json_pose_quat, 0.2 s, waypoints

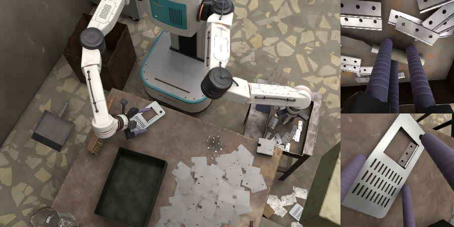R 614 90 794, -60 29 -75, -67 33 66, 100. L 271 702 646, 0 0 -100, -97 -23 0, 29. Camera 1058 568 2361, -31 -22 -93, -44 90 -7
{"right": {"position": [0.614, 0.090, 0.794], "rotation": [0.189, 0.494, -0.794, -0.300], "gripper": 0.100}, "left": {"position": [0.271, 0.702, 0.646], "rotation": [0.001, -0.784, 0.620, 0.001], "gripper": 0.029}}

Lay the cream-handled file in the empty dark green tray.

{"right": {"position": [0.615, 0.089, 0.791], "rotation": [0.188, 0.494, -0.794, -0.300], "gripper": 0.092}, "left": {"rotation": [0.001, -0.782, 0.623, 0.001], "gripper": 0.019}}
